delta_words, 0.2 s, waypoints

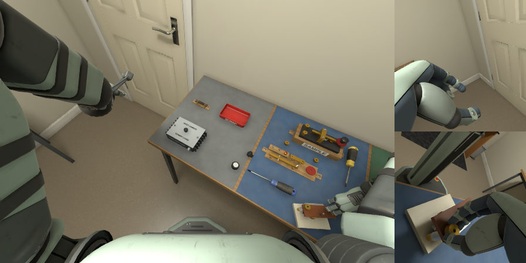R 478 662 94, 1 100 0, -96 1 -29, 12, tips 13 27 104, 20 50 105, 6 53 105, -8 34 52. L -263 417 417, 19 83 53, 81 18 -56, 18, tips 13 -18 105, 13 -61 106, 6 -37 62, -9 -34 55. Base. Head 0 58. Camera 746, 0 85 53, 100 0 0

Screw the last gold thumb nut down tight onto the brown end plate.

R right 0 cw 28 close 12t501511497i499495498m499492497r500500499 L up 1 near 1 open 1t500500500i500499500m500500500r500500500 B500500500 E499499
